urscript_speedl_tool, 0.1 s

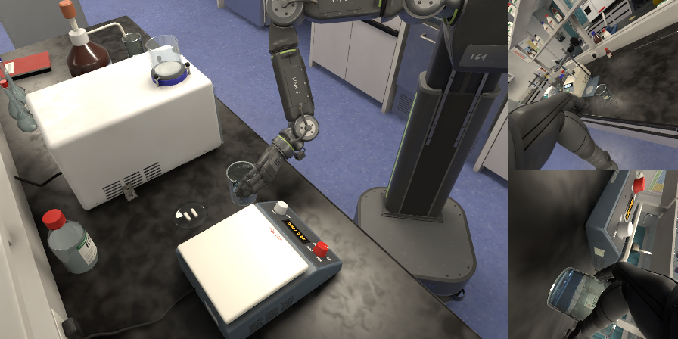R -65 732 667, -88 47 5, -6 0 -100, 81, tips 13 -10 103, 18 89 104, 3 90 105, -10 90 102, -24 88 86. L 474 496 363, 0 100 0, 18 0 98, 81, tips 13 10 103, 18 -89 104, 3 -90 105, -11 -90 102, -24 -88 86. Camera 789, -4 72 69, 100 5 0

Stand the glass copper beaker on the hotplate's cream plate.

speedl(in_tool([0.000, 0.000, 0.000, 0.00, 0.00, 0.00]), a=5) # right
rq_move(0) # right
set_thumb([0.001, 0.019, 0.010]) # right
set_index([0.000, -0.019, 0.010]) # right
set_middle([0.001, -0.030, 0.000]) # right
set_ring([0.001, -0.029, 0.000]) # right
set_little([0.000, -0.020, 0.010]) # right
speedl(in_tool([0.000, 0.000, 0.000, 0.00, 0.00, 0.00]), a=5) # left
rq_move(0) # left
set_thumb([0.000, 0.000, 0.000]) # left
set_index([0.000, 0.000, 0.000]) # left
set_middle([0.000, 0.000, 0.000]) # left
set_ring([0.000, 0.000, 0.000]) # left
set_little([0.000, 0.000, 0.000]) # left
